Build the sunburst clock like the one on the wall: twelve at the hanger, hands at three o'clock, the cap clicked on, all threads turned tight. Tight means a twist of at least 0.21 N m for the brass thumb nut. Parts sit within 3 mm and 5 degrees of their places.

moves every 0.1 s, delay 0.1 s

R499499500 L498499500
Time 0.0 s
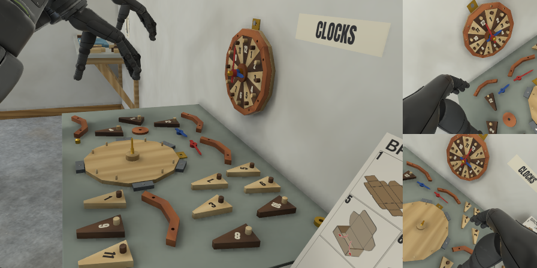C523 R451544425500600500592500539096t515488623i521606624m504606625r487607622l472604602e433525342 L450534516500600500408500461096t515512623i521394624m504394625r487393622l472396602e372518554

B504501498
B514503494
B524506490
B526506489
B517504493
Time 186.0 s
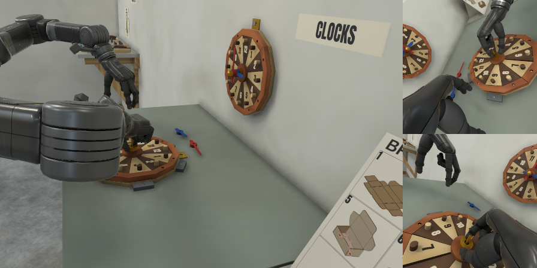C523 R457601458488591540552472581010t516528624i516560626m507544566r490542559l479541553e465546344 L438585505500600500412500547083t515501625i524404627m506403625r490459566l479461560e350538557

Rt500497500i500504500 L502500493500494500500t500487500i500510500m500512500
R500498500t500493500i499512500m500500502r500500502l500500502 L505502486501486500500t500488500i500511500m500512500
R499496500i499515500m500501504r500500503l500500503e500495503 L508503477501476500500t500496500i500511500m500510500
R499494499t499496500i499510500m500499507r500500504e500492501 L511504470501468500500t500498500i500509500m500505500e539487494
R500489498i500503500m500500505l500500503 L513504466500464500500t500498500i500505500m500503500
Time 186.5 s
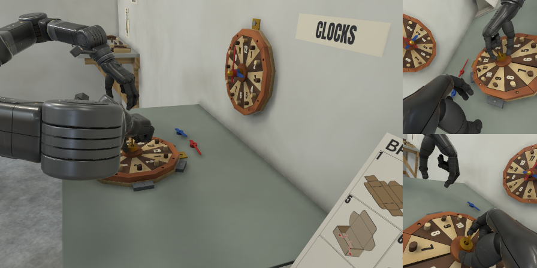C523 R457601459488591539552472581022t516521624i515571625m507545567r490542560l478541555e465545344 L440586501500600500405500530047t515483625i523419626m506422625r490459566l479461560e355536556

R500485497i500498500m500499504 L514505463500461500500t500499500i500501500
R504483488498499499500t500501500r500500502 L515504462500459499500t500492499i500503499m500505499r500500499l500499499
R509487473495497498500m500499502l500500501 L515505459500456499500t500499500i500502500m500501500r500501500l501500500e581480454
R515489458492495497500 L516506457500454499500t500493499i500505499m500504499r500500499l500500499e582483441
R519489448490495496500r500499501l500499501e473463464 L516506456500454499500t500502500i501500500m500498500r500500501l500500501e574490433
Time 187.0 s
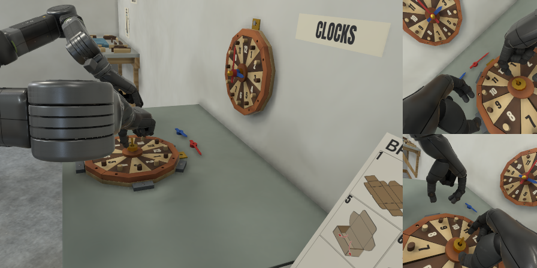C523 R459595454489592536551474582023t515520624i515573625m507543573r490542564l478540558e463537340 L447589483500600500406500465037t515478624i523426625m506427625r490460566l479461559e387527543

R521488444489495496500e470473462 L516506458500455500500i500499500e562496429
R521488443488494496500r500499501e471499457 L515506459500456500500e550498430
R520488443488493496500r500499501l501499501e472517456 L513505465500461500500e536493435
R520488442488493495500 L508503476500473500500e520492454
R520488442488493495500 L504501488500485499500e509494474
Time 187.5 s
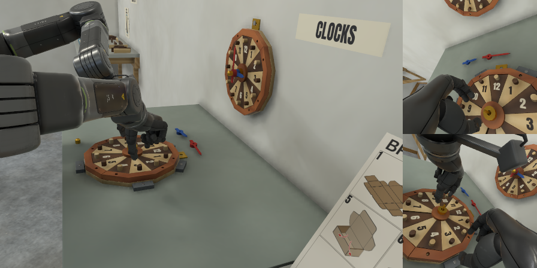C523 R470590426493598519541486590023t515520624i515573625m507543574r490540565l478539559e448530320 L455593462500600500456500410039t515480624i523426625m506426625r490460566l478461560e417524510

R519488445488493495500 L500500497500494499500
R516490453490494496500
R511493467493496496500
R507496481495498498500
hold
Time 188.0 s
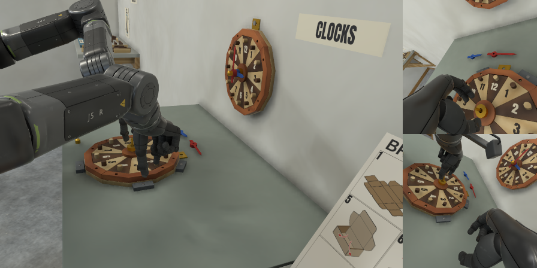C523 R479585400499600502532498595023t515520625i515573625m507543574r490540566l479539560e437537307 L457593459500600501469501405039t515480624i523426625m506426625r490460566l478461560e419522504

R500498499
hold
hold
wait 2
R499499501
R499499502
